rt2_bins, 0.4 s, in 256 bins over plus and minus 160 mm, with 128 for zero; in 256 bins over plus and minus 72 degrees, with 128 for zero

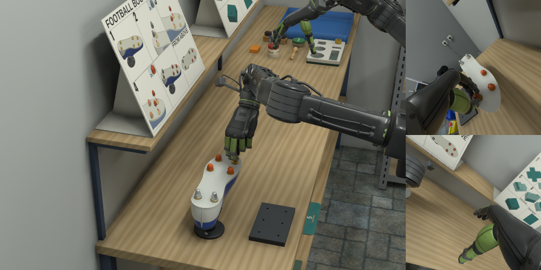R 469 -214 361, 0 0 -100, 100 0 0, 96, tips 15 -12 123, 21 106 124, 4 106 125, -13 107 122, -28 104 102. L 532 110 153, 0 1 -100, -3 -100 -1, 10, tips 15 -33 124, 24 -57 125, 6 -58 125, -10 -42 58, -22 -41 53. Base. Camera 21 1531 1074, 34 -80 -49, -92 -39 0

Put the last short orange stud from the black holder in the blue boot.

0 128 128 128 128 128 128 0 128 128 128 128 128 128 128 128 128 128 128 128 128 128 128 127 128 125 128 128 128 255 128 128 128 128 128 128 128 128 128 128 128 128 128 128 128 128 128 128
